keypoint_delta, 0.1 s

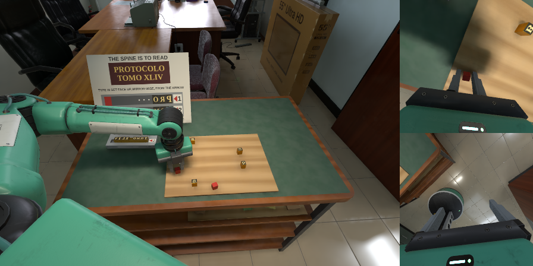R 522 277 61, 0 100 0, 91 0 -42, 110. L -83 570 399, 0 100 0, 96 0 29, 26. Base. Head 25 45. Camera 601, 0 71 71, 100 0 0

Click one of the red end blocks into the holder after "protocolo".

R500500500500500500500500500 L500500499485499496517499506
